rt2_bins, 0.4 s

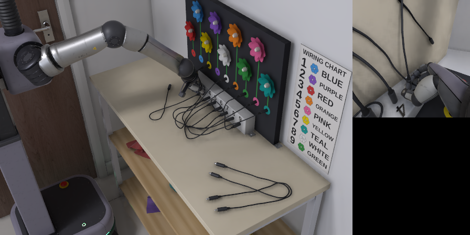R 642 -281 31, 61 -30 -74, 0 93 -38, 2, tips 17 28 90, 16 48 92, 6 38 52, -9 36 47. Base. Camera -101 -1474 1013, 36 70 -62, 87 -50 -6

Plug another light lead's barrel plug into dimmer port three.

0 124 129 127 128 128 128 255 128 126 131 128 130 131 128 128 128 128 128 127 128 128 128
